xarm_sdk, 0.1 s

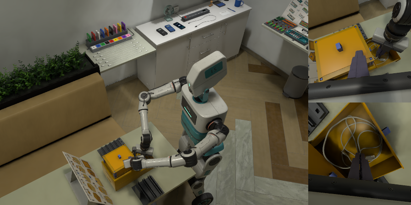R 489 10 44, 16 6 -98, -83 55 -10, 3. L 590 65 242, -3 -67 -74, -100 5 0, 0. Base. Camera 886 1101 1906, -28 -63 -72, -92 39 2
right.set_servo_cartesian([488.7, 9.5, 43.6, -174.1, 8.2, -122.6])
right.set_gripper_position(19)
left.set_servo_cartesian([589.9, 65.1, 242.4, -179.9, -42.4, -92.8])
left.set_gripper_position(0)
base.move(0.0, 0.0, 0.0)

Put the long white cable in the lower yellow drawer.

right.set_servo_cartesian([498.0, 12.7, 38.6, -174.1, 8.3, -122.6])
right.set_gripper_position(0)
left.set_servo_cartesian([590.0, 65.2, 239.5, -180.1, -42.3, -92.6])
left.set_gripper_position(1)
